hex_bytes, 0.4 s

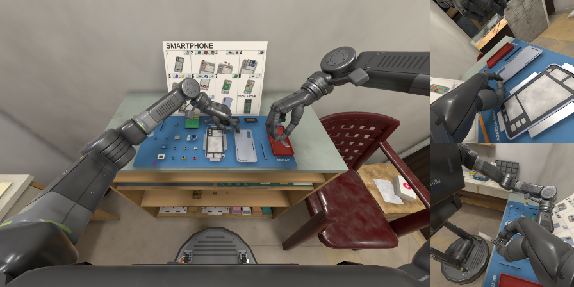R 191 343 290, -10 87 -49, -99 -6 9, 3, tips 14 38 124, 23 55 125, 6 55 125, -10 43 56, -22 41 51. L 35 479 441, 16 99 -1, -98 16 8, 0, tips 32 -78 94, 29 -110 121, 5 -40 64, -10 -37 59, -22 -37 55. Base. Head 0 50. Camera 494, 0 79 61, 100 0 0

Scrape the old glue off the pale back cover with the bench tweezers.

8126D079C7818258DEFFF800800800800800800800800800800800800800800800800800800800800800FFF800800800800800800800800800800800800800800800800800800800800
